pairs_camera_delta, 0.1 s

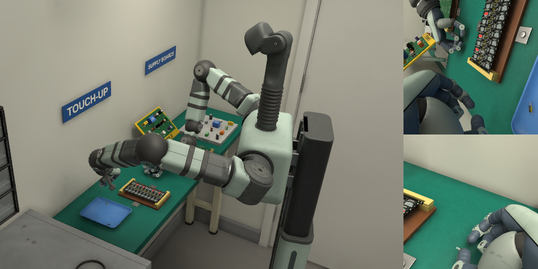R -205 168 1782, -35 94 -4, -87 -31 38, 4, tips 15 28 90, 15 51 91, 5 36 62, -8 34 55. L -342 178 1598, -44 68 59, -54 32 -78, 4, tips 14 -27 91, 15 -52 92, 5 -36 62, -8 -34 55. Base. Camera 1049, 8 -87 -49

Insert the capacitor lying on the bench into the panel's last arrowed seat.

R: position x=-1 y=+4 z=+2 rotation rx=-0.1 ry=+0.0 rz=+0.1 thumb thumb_x=+0 thumb_y=+0 thumb_z=+0 index index_x=+0 index_y=+0 index_z=+0 middle middle_x=+0 middle_y=+0 middle_z=+0 ring ring_x=+0 ring_y=+0 ring_z=+0 | L: position x=+0 y=+0 z=+0 grip=-1 thumb thumb_x=+0 thumb_y=+0 thumb_z=+0 index index_x=+0 index_y=+1 index_z=+0 middle middle_x=+0 middle_y=+0 middle_z=+0 ring ring_x=+0 ring_y=+0 ring_z=-1 | base forward=+0 left=+0 turn_left=+0.0
